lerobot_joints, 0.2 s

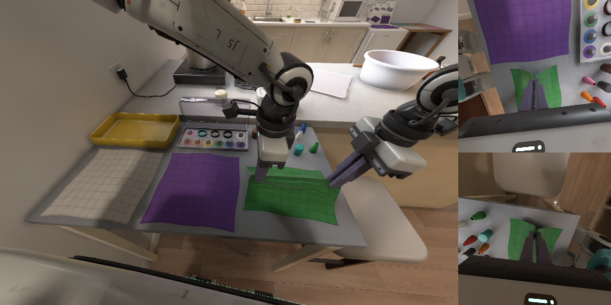R joints 120 56 -119 113 -70 75 -45, 412 -229 67, -2 14 -99, -99 -10 0, 8. L joints 130 -2 -126 95 -45 58 -15, 396 -29 68, 0 0 -100, 100 9 0, 4. Torso joints 338. Base. Head 10 48. Camera 148 14 425, 66 12 -74, 17 -98 0
{"right_j1.pos": 120.0, "right_j2.pos": 55.7, "right_j3.pos": -119.2, "right_j4.pos": 113.0, "right_j5.pos": -70.1, "right_j6.pos": 74.6, "right_j7.pos": -45.3, "right_grip.pos": 6, "left_j1.pos": 130.4, "left_j2.pos": -2.1, "left_j3.pos": -126.3, "left_j4.pos": 95.4, "left_j5.pos": -44.9, "left_j6.pos": 57.8, "left_j7.pos": -14.6, "left_grip.pos": 3, "t1.pos": 337.8, "forward.pos": 0.0, "left.pos": 0.0, "turn_left.pos": 0.0, "pan.pos": 10.0, "tilt.pos": 48.0}

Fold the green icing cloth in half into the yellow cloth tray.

{"right_j1.pos": 122.4, "right_j2.pos": 55.5, "right_j3.pos": -117.1, "right_j4.pos": 111.8, "right_j5.pos": -67.3, "right_j6.pos": 78.5, "right_j7.pos": -45.7, "right_grip.pos": 4, "left_j1.pos": 132.4, "left_j2.pos": -0.7, "left_j3.pos": -124.1, "left_j4.pos": 94.3, "left_j5.pos": -43.3, "left_j6.pos": 61.8, "left_j7.pos": -15.5, "left_grip.pos": 4, "t1.pos": 337.8, "forward.pos": -0.2, "left.pos": 0.0, "turn_left.pos": 0.0, "pan.pos": 10.0, "tilt.pos": 48.0}
